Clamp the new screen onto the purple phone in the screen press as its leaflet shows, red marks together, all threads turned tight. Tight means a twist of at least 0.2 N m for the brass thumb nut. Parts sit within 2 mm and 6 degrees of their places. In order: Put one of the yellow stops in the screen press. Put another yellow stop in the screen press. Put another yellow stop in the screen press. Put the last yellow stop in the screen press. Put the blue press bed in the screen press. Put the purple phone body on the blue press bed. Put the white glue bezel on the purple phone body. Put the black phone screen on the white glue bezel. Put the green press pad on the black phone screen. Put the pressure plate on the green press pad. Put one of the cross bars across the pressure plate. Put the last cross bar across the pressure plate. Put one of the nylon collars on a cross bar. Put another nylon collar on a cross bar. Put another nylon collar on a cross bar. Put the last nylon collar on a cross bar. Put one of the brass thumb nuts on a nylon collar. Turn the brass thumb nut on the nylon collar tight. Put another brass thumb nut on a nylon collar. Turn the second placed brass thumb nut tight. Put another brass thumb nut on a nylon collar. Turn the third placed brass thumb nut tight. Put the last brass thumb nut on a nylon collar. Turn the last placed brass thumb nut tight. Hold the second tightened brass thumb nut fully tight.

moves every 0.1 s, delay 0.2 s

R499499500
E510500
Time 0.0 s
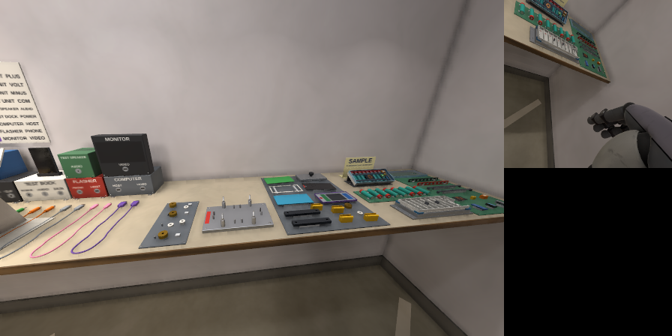C519 R645536265500600500565500576080t513490603i518589604m503590605r489590602e577535220 E540519

E534500
E568501
E601502
E623502
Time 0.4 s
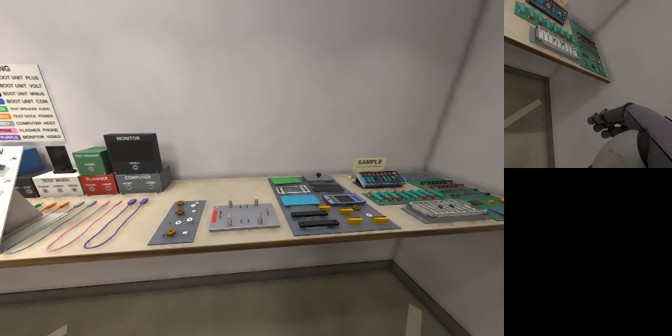C519 R647536255500600500570500572080t513490603i518589604m503590605r489590602e576535215 E544519

E628502
E616501
E587501
hold
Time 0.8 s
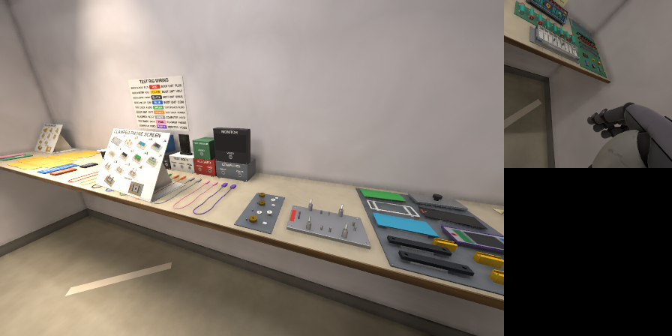C520 R644536181500600500595500530080t513490603i518589604m503590605r489590602e563535179 E572520

hold
hold
hold
hold
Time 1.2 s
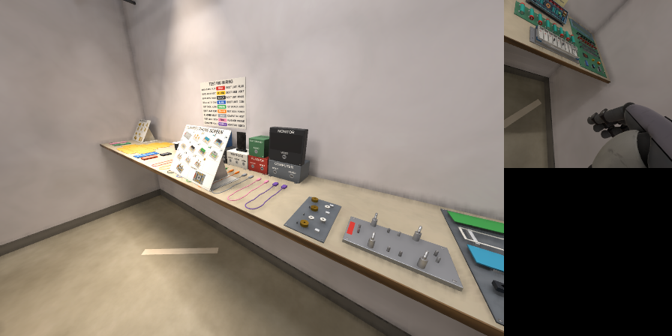C520 R630536148500600500600500507080t513490603i518589604m503590605r489590602e551535165 E586520

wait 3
Re495495500
hold
Re489486500
Re488483500
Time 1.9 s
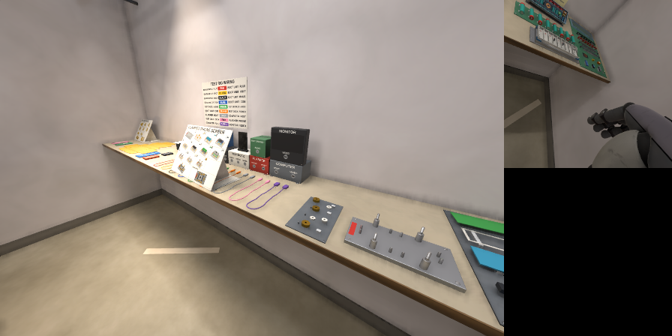C520 R630536148500600500600500507080t513490603i518589604m503590605r489590602e550535165 E586520

R499500501e485479500
Re485478500
Re486476500
Re486475500
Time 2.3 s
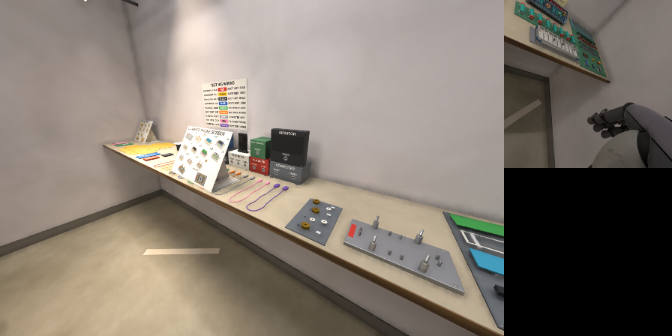C520 R630538148500600500600500507080t513490603i518589604m503590605r489590602e547532165 E586520

Re487474499
Re487473499
Re488472498
Re488471498
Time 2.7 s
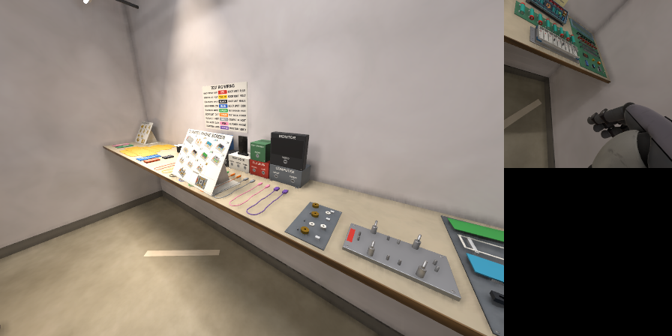C520 R630543148500600500600500507080t513490603i518589604m503590605r489590602e542530165 E586520

Re489470498
Re490469498
Re491469497
Re492469497
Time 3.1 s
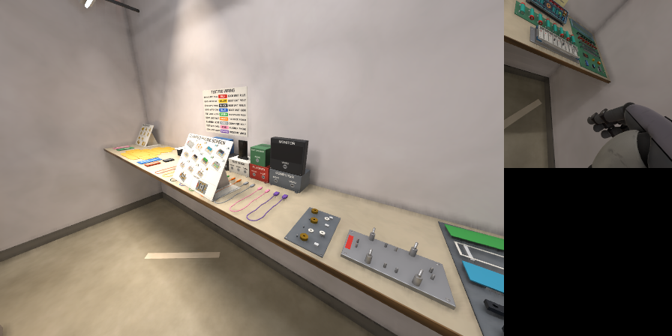C520 R630551148500600500600500507080t513490603i518589604m503590605r489590602e539528165 E586520

Re494470497
Re495471497
Re496472497
R500500501e497472496
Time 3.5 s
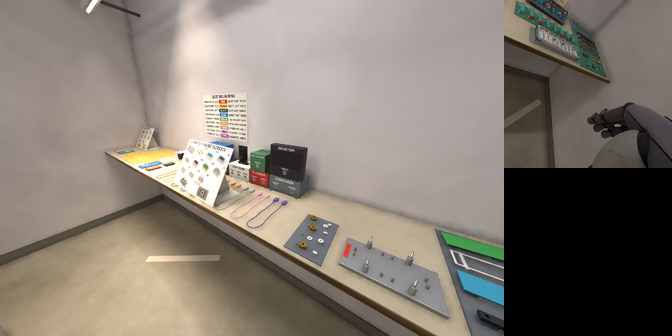C520 R630559148500600500600500507080t513490603i518589604m503590605r489590602e536527164 E586520

Re498472496
Re498472496
Re499472496
Re500472496
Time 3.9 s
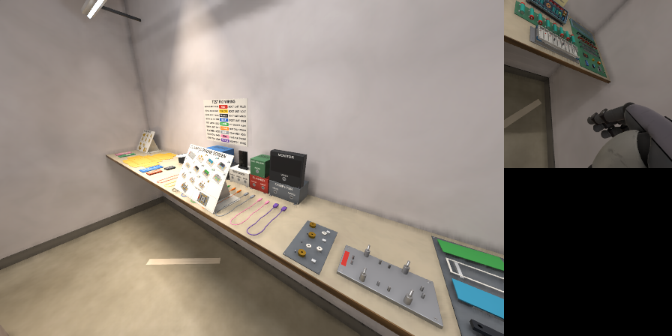C520 R630568148500600500600500507080t513490603i518589604m503590605r489590602e535527163 E586520

Re501472496
Re501473496
Re502474495
R499499501e503475495
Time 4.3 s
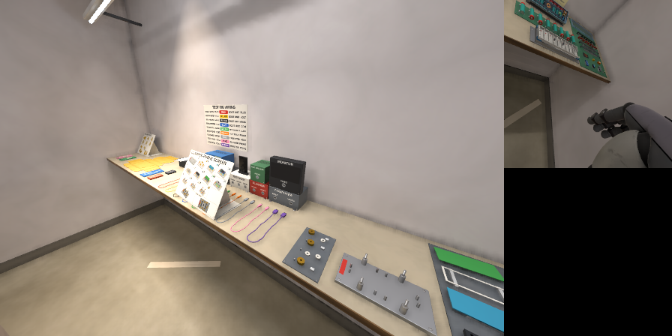C520 R630578148500600500600500507080t513490603i518589604m503590605r489590602e535527162 E586520

Re503475495
Re504476495
Re505476495
Re505477495
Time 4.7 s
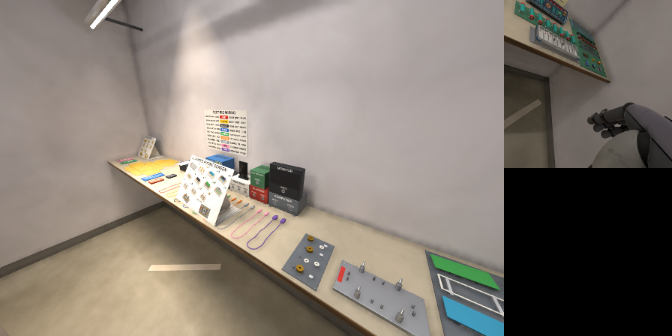C520 R630587148500600500600500507080t513490603i518589604m503590605r489590602e536528160 E586520

Re505477495
Re506478494
Re506479494
Re506482495
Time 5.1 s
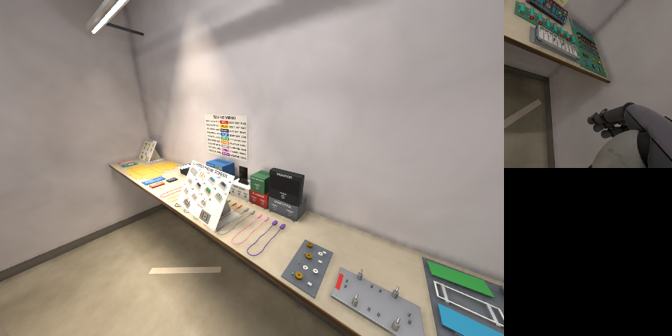C520 R630596148500600500600500507080t513490603i518589604m503590605r489590602e537530159 E586520

Re505484496
R499499501e505487496
Re504489496
Re503490497
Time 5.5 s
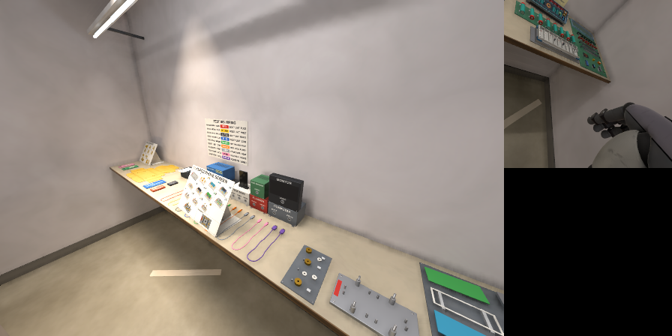C520 R630604148500600500600500507080t513490603i518589604m503590605r489590602e539531157 E586520

R499498501
Re502493498
hold
R500498501
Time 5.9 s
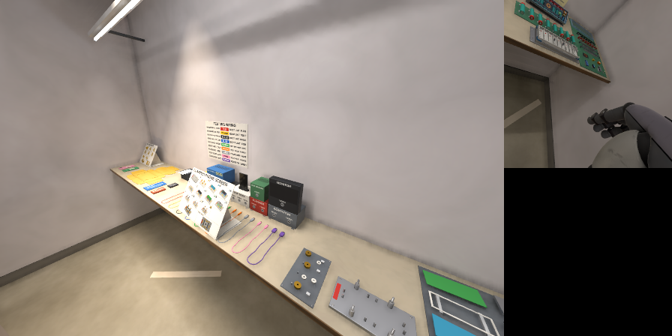C520 R629608148500600500600500507080t513490603i518589604m503590605r489590602e540532156 E586520

hold
hold
R500485501
R499471501
R499453501
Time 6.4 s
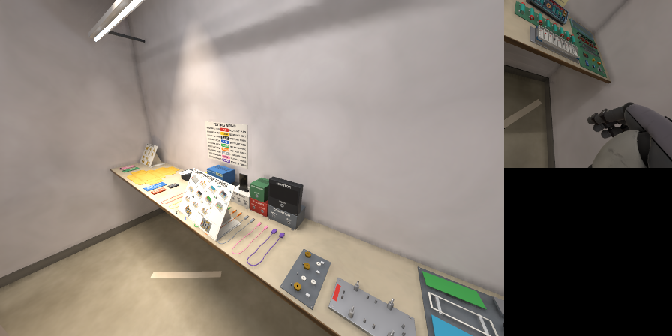C520 R630609148500600500600500507080t513490603i518589604m503590605r489590602e541532156 E586520

R498444502
R499444502
R499453501
R499469501
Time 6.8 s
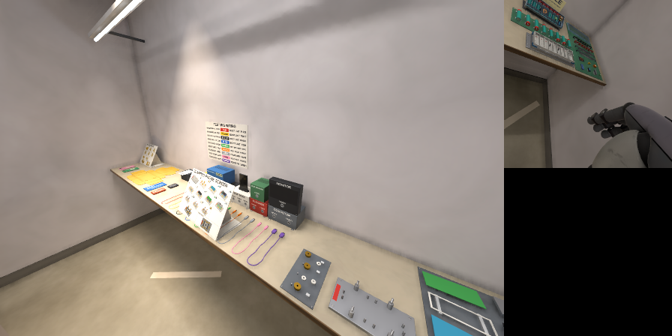C520 R630597148500600500600500507080t513490603i518589604m503590605r489590602e538529158 E586520

hold
hold
hold
hold
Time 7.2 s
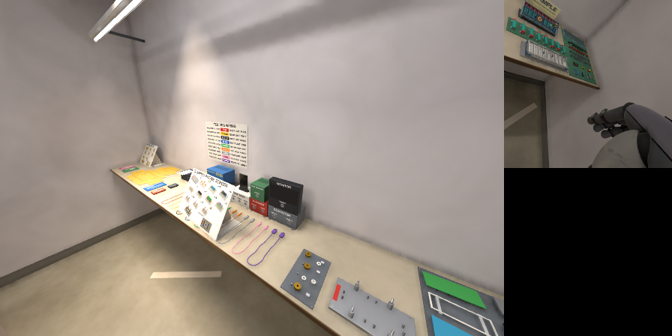C520 R629586148500600500600500507080t513490603i518589604m503590605r489590602e535527160 E586520

hold
hold
R500499502
hold
R500498502
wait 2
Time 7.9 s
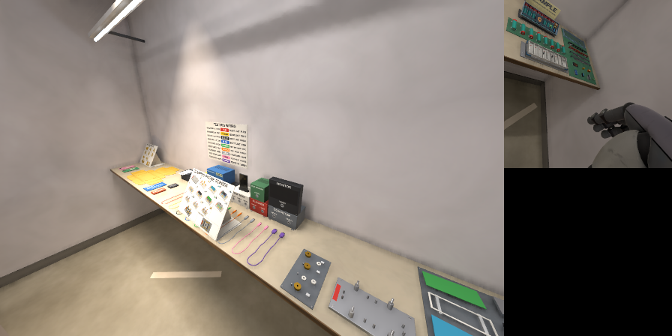C520 R630585148500600500600500507080t513490603i518589604m503590605r489590602e535527160 E586520

R499499501
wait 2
B503499505
B507496514
B512493525
B517490535
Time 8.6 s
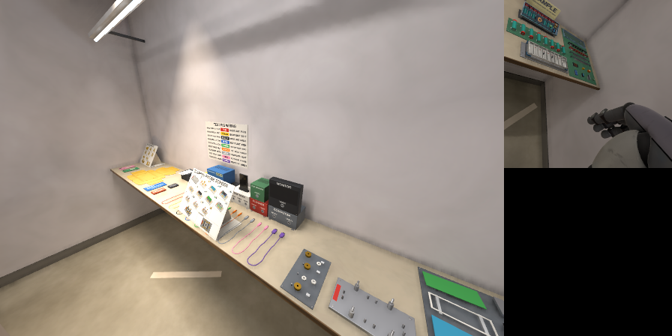C520 R630585148500600500600500507080t513490603i518589604m503590605r489590602e536527161 E586520

B523487545
B527485554
B531484562
B534482568
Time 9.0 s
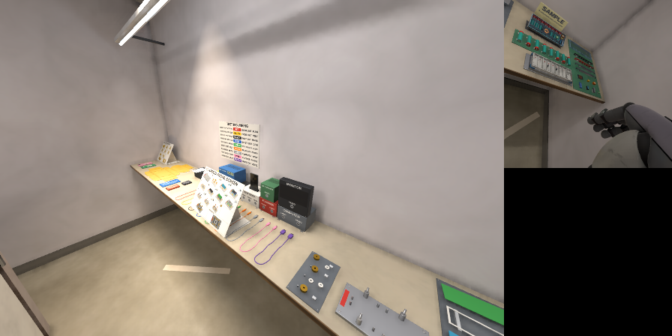C520 R630585148500600500600500507080t513490603i518589604m503590605r489590602e536527160 E586520

B537481574
B540480579
B541479582
B542478583
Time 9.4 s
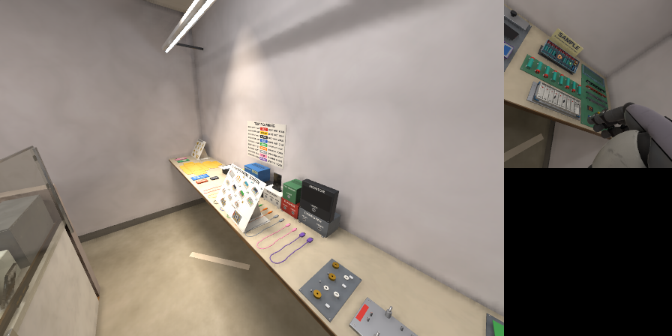C520 R630585148500600500600500507080t513490603i518589604m503590605r489590602e536527161 E586520

B542479583
B542479582
B540480580
B538481576
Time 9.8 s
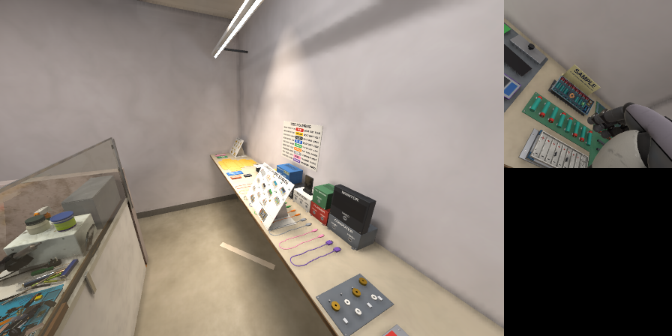C520 R630585148500600500600500507080t513490603i518589604m503590605r489590602e535527161 E586520

B535482570
B532483564
B528485556
B524487548
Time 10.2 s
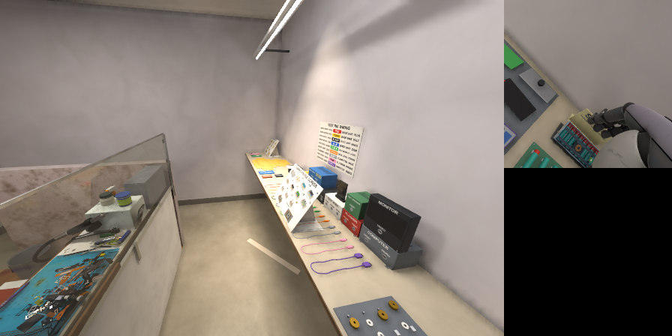C520 R629585148500600500600500507080t513490603i518589604m503590605r489590602e535527161 E586520

B519489539
B514492529
B509495518
hold
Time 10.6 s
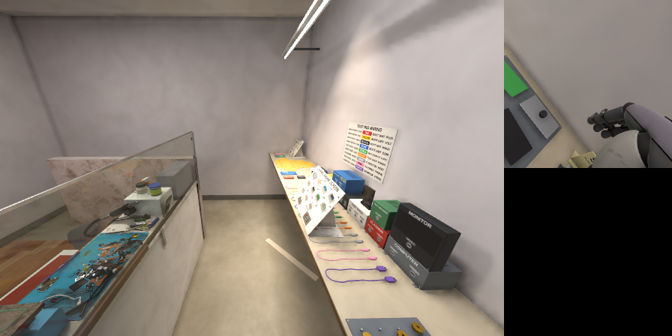C520 R629585148500600500600500507080t513490603i518589604m503590605r489590602e535527161 E586520

hold
hold
hold
hold
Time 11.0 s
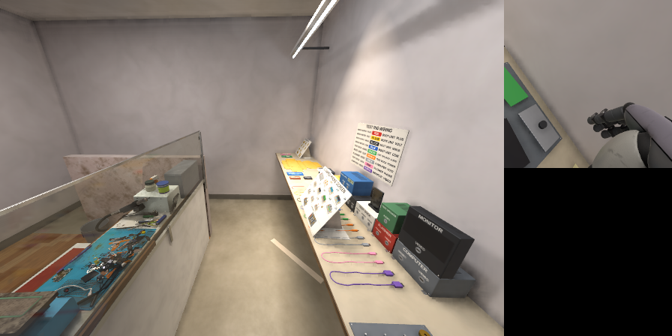C520 R629585148500600500600500507080t513490603i518589604m503590605r489590602e535527161 E586520

hold
hold
hold
E498501
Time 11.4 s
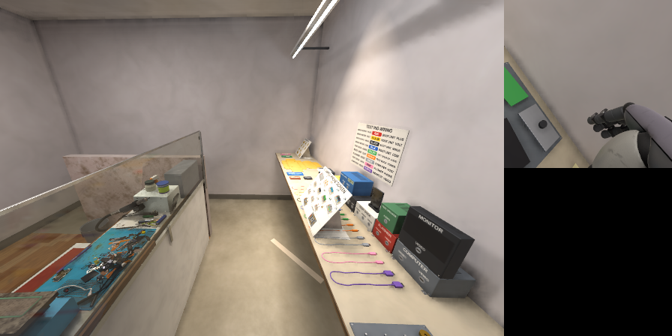C520 R629585148500600500600500507080t513490603i518589604m503590605r489590602e535527161 E586520

E486506
E462517
E430532
E398547
E370559
